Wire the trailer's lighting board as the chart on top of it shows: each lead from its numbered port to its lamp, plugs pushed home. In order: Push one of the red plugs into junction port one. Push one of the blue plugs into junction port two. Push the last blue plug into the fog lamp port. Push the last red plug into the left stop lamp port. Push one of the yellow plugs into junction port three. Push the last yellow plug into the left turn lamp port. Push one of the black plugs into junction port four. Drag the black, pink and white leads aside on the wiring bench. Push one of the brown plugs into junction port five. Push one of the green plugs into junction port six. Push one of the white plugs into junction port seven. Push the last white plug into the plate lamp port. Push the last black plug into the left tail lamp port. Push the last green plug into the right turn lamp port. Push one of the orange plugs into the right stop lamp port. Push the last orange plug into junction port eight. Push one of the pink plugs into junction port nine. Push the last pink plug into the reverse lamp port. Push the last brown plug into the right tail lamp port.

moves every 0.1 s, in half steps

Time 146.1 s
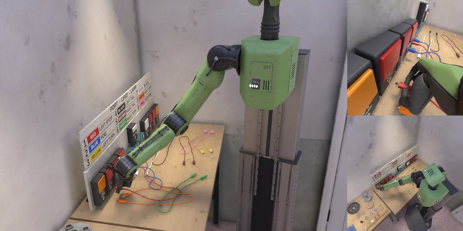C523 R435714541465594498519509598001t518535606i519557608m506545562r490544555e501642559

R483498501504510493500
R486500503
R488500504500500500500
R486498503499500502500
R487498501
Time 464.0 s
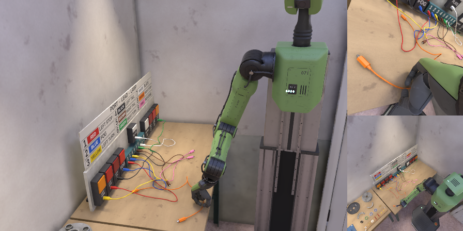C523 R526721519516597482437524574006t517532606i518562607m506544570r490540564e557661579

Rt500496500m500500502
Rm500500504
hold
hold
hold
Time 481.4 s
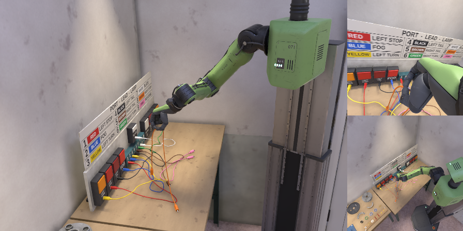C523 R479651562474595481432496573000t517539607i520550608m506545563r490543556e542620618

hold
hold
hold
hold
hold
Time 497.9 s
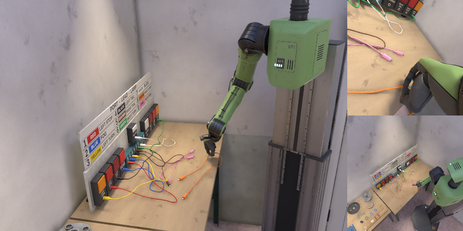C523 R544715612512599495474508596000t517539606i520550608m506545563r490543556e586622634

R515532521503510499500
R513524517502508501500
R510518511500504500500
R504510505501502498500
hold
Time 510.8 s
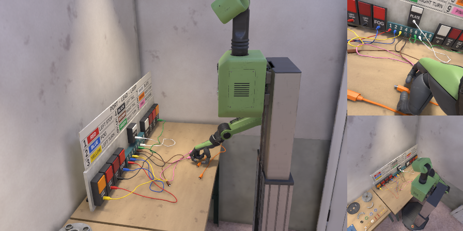C523 R527721603482594473412497547013t517527606i518567608m506543574r490540566e624645608

R501520498
R500514500
R500506500500500500500
hold
hold
R500504500t500504500i500496500
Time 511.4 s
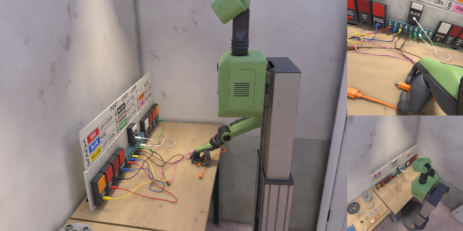C523 R528724603482594473412497548013t518527606i518567608m506543574r490540566e624646607

R500506500i500495500
Ri500495500
Rt499504501i500495500
Ri500495500
Ri500495500
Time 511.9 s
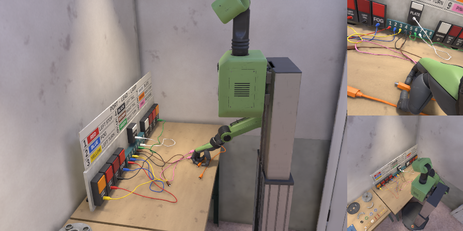C523 R528724603482594473412497548006t518530606i518560608m506543574r490540566e624646607

Rt500504500i501495500
R497504501i501495500
R497500501t500502500i501498499
R497492501t500505498i501494497m500500497r500500498
R497482501500498500500t500509496i501491495r500500497
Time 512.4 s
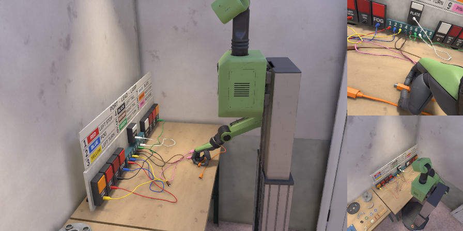C523 R528724603482594473412497548002t518533607i519556608m506543574r490540566e624646607

R500472500t500505497i501494497m500500497
R500468500499498502500t500503498i501496498m500500497r500500497
R500466500499498502500m500500497r500500497
R500470500499498502500m500500497
R500476500m500500497r500500497
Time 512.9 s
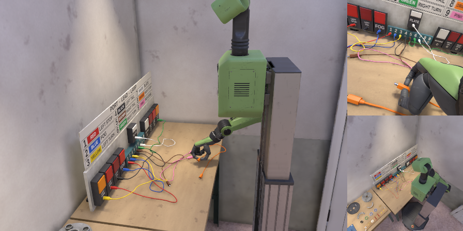C523 R528715603482594471411497546001t518534606i519556609m507544569r490540561e626642612

R500486500500498500500
hold
R499500497500500500500m500501498r500501499
hold
R500500500
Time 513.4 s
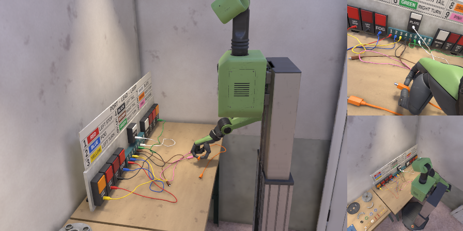C523 R528714603482594471411497545001t518534606i519556609m507544565r490541558e626641613

hold
R501500503t500503499i501494497m500500501r500501500
R498494511504496498500t500507497i501491495
R499488521509492494500t500509495i502489493m500500499r500501499
R498480534513486491500r500501498
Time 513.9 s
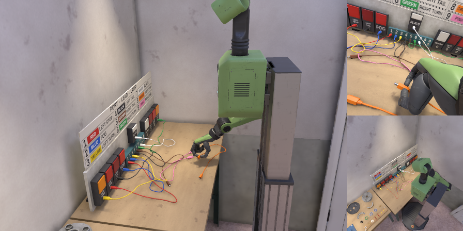C523 R528712606485595474409497542001t518534606i519556609m507545566r490542558e625640618

R497476543516482489500t500511494i502488493m500500498
R499472551521482485500
R501472555526482481500t501511495m500500499
R505474560527486479500
R506476565528490478500t502511494
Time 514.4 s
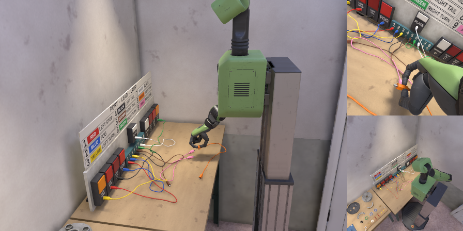C523 R529705621503600493404505527001t517534607i524555609m507545563r490543556e616630644

R506478570531496477500t503513493i497488492
R504478576533502478500t503515491i497486491
R499478584533506481500t503517490i499484489
R491478589535512486500t503519488i503482487
R482480593530518493500t503521487i504481486
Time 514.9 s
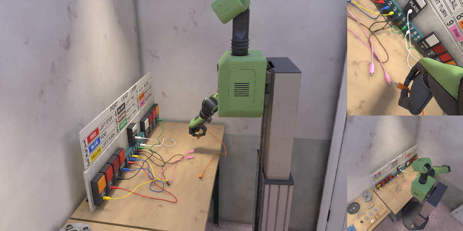C523 R530699644521595522407513533001t518534607i519555609m507545563r490543556e601619661

R474482595529524499500
R464484595525528506500t503522486
R458486594521530511500i505480485
R452486595518532516500t503522485
R450486594513534520500
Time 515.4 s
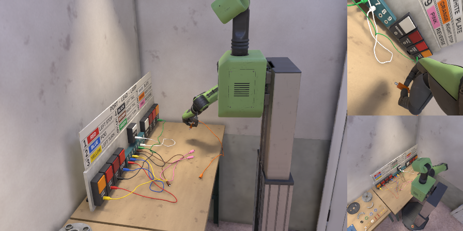C523 R520695670524591535419498558001t519534607i519555609m507545563r490543556e592620665

R449486593510536525500
R451488590506540528500
R456492581502542530500
R459496573500542531500
R461502563497540531500
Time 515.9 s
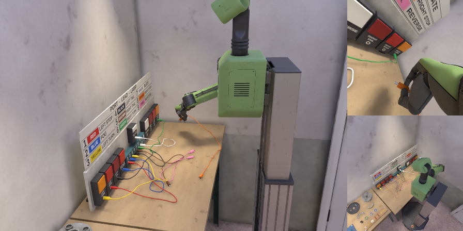C523 R507694693513594532449478584000t519535606i518556609m507545563r490543556e584629662

R462508554493540531500
R459514547491540530500
R457518542489540529500i505479483
R457524534487540528500
R454530528486540526500
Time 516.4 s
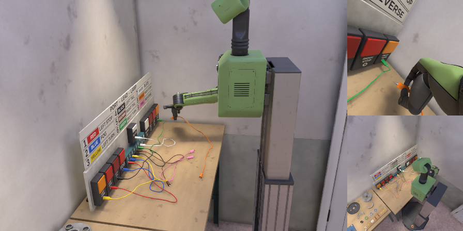C523 R495699705498598521491479597000t519535606i519556609m507545563r490543556e571643656

R448540522482540524500
R444546514479538522500
R442544506479530518500
R445538505483520513500
R455528505489508510500
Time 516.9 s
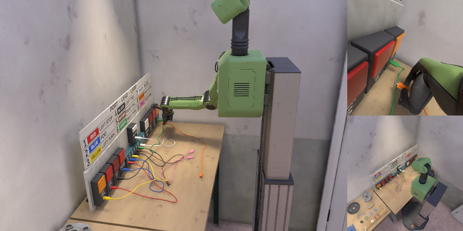C523 R480710709484599505524499597001t519535606i519556609m507545563r490543556e546649647

R466516505496498507500
R483506504500496504500
Rt502518489i504482486m500501499r500501499
R500498500t501513493i503486490m500501498r500501498
R500498500t501510495i502489493
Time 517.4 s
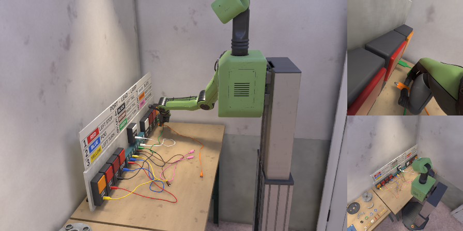C523 R475712709481598503523502597001t519534606i519556609m507545562r490544555e541648646

hold
R490500501499494497500m500500501r500500501
R481500504498490496500
R481500504498492496500
R485498502
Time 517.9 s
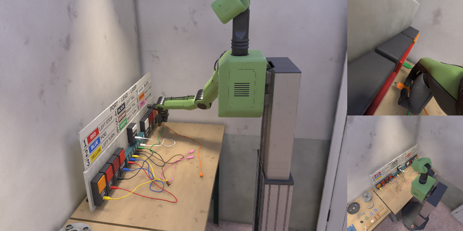C523 R472712710483599500518503598001t519534607i519555609m507546562r490544555e537647646

R489498503497500501500
R491498504
R492500502
R492500502t501513493i503487491r500499500
R493500500500500500500t502515491i503485489
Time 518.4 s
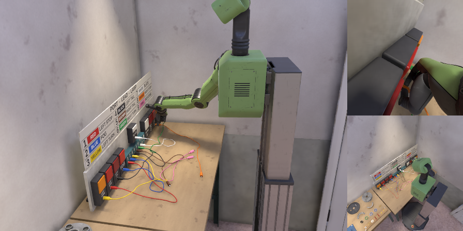C523 R470712710482598499518504598001t518534607i518556609m507546562r490544556e534645646

R493498500t503517490i504483488
R494498501500500500500t503519489i504481486
Rt503521487i504480484
Rt504522486i505479483
R494498499
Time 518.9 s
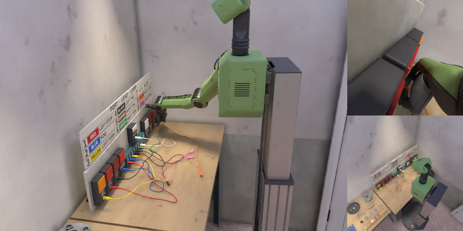C523 R470712710483598498518505598001t518534607i519555609m507546562r490543556e533645646

R496498500
hold
hold
R491498499
R488498500497500501500
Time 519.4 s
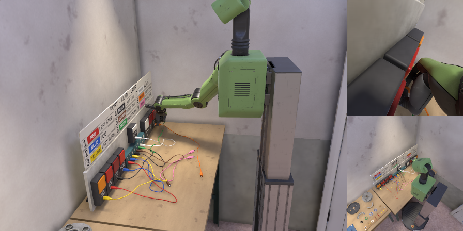C523 R469712710483598498518505598001t518534607i519555609m507546562r490543556e533645646

R486498500
R483498501
R483498501499500502500
hold
R485496498
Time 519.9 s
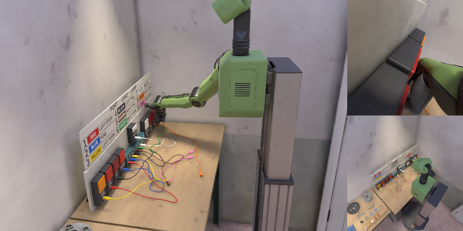C523 R468712711482598497518507598001t518534607i518556609m507546562r490543556e530643645

hold
hold
R496498500t503517490i504483488
R499498502t501506497i501494497
R499500502501500498500t500499500i500501500
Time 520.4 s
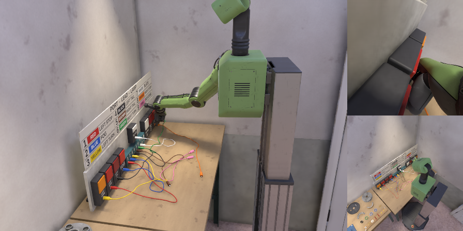C523 R468712711482598497518506598002t518534607i518556609m507546562r490543556e531644645

R500496500t500498500i500502500
R506486499503500499500t500496501i499504500
R514472500507502497500t500495500i499504500
R527446498512502496500t500493501i499510499m500499505r500498504
R536428495516500493500t500497499i499508499m500499506r500499505
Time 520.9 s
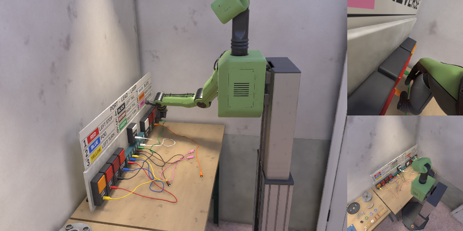C523 R472703711485599504519499598012t518527607i517564609m507545565r490542558e538646647

R546432475519488493500m500500506r500499505
R551444456521476492500i500501499m500500506r500499506
R556468429519462488500m500499505r500499505
R561490406516450486500m500499504r500499504
R563506396511444486500
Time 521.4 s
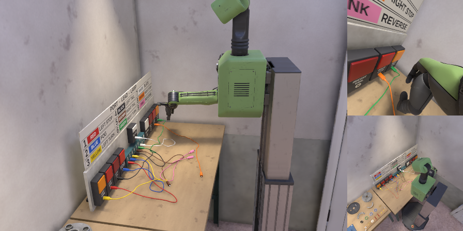C523 R488693694490598518486480597013t518527606i517567607m507544573r490540565e568645654

R561514392505444484500m500500501
R555518393500448486500
R551520400496452488500
R545518413493460489500
R537514429494468491500
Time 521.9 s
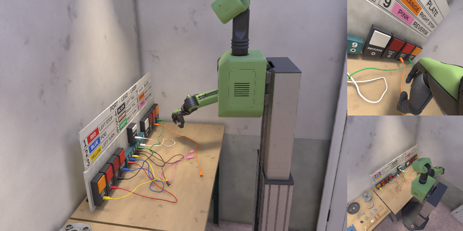C523 R502696669494599514444485582013t518527606i517567607m507544574r490540566e589634658

R523510456496480495500
hold
R501506494
hold
hold
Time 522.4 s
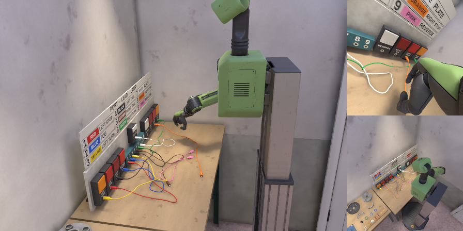C523 R504697665495599512439488578013t518527606i517567607m507544574r490540566e591632658

R501500498500500500500 B498500507
B493500520
B487500536
B482499549
R501498498 B479499560
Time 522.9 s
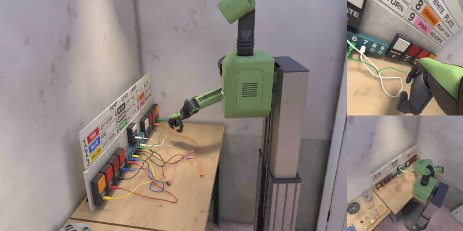C523 R496697655494599511430488570013t518527606i517567607m507544574r490540566e586632659

R499500497 B477499566
B475498569
B476498569
B478499562
B481499551
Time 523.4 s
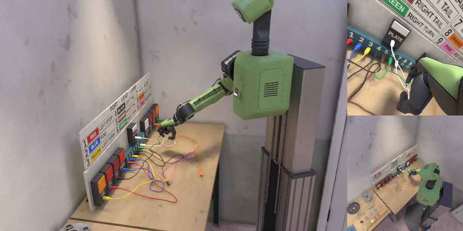C523 R485697632491599509415488551013t518527606i517567607m507544574r490540566e570633657

B485499541
R499500502 B491500527
R499500502 B496500511
hold
hold
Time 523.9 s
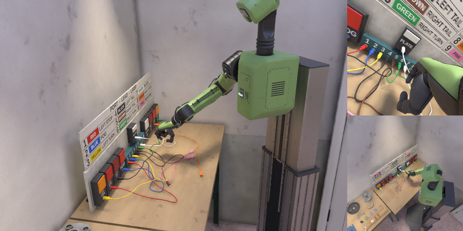C523 R483697625491599509411488545013t518527606i517567607m507544574r490540566e565632656

R502500501
hold
hold
hold
R521504485498490496500
R545508467495478492500
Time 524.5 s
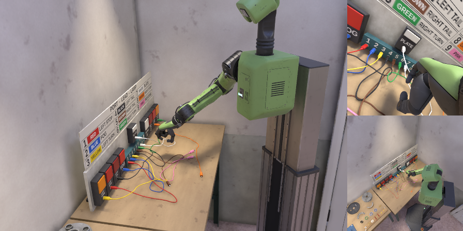C523 R485698624491599508410489542013t518527606i517567607m507544574r490540566e566631657

R565510453492470490500
R577514445490466489500
R584514442487466487500
R587514441484468488500
R587514444481470488500
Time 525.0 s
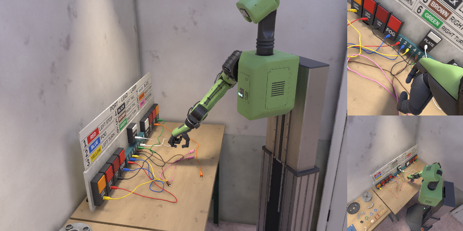C523 R505701609501600497401501514013t518527606i517567607m507544574r490540566e573624661

R589514445479472489500
R588518447475476491500
R583524451473482495500
R562532461476492501500
R540540471480500509500
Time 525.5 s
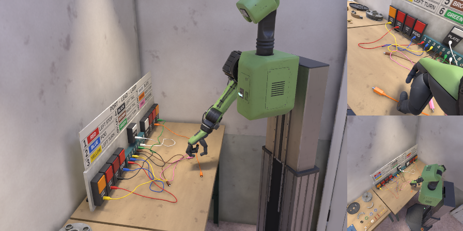C523 R527707595508597476400507494013t518527606i517567607m507544574r490540566e592625657

R517538480487502509500
R505528489493504507500
R499516494
hold
hold
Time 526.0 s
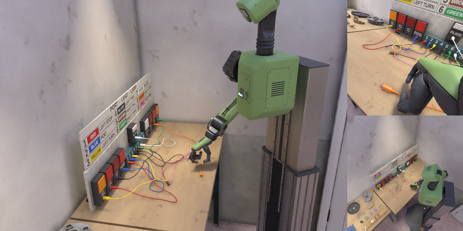C523 R528713591502595470400501496013t518527606i517567607m507544574r490540566e602632648

hold
R502500489502500501500
R503500481501502503500
R503500473501502503500
R501502472502502504500
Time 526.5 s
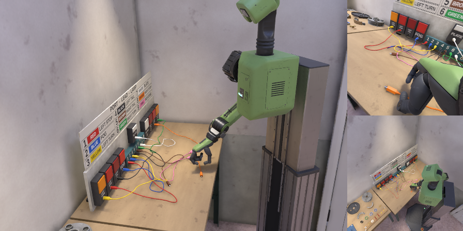C523 R529714587500596471400499497013t518527606i517567607m507544574r490540566e607636643

R500506474502502504500
R500512474501504503500
R498518480501504503500
R500522486502502501500
R500524493502502501500
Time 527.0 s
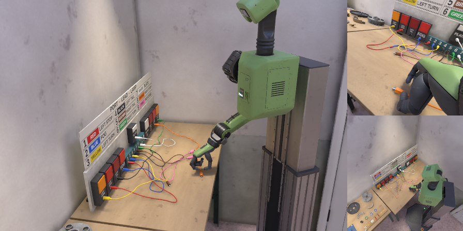C523 R529718581497596472400497500013t518527606i517567607m507544574r490540566e613643630

R499526497
R500526500
R502522501
R500516500501500498500
R500512500
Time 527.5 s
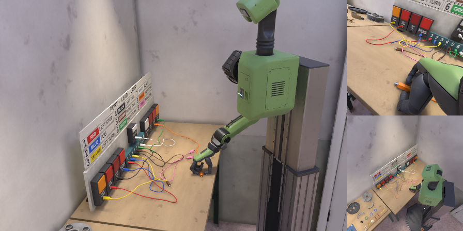C523 R529724581497596473400497500013t518527606i517567607m507544574r490540566e614646625

R500508500500500500500
hold
hold
R500504500t500504501i501496501
R500506500
Ri501495500
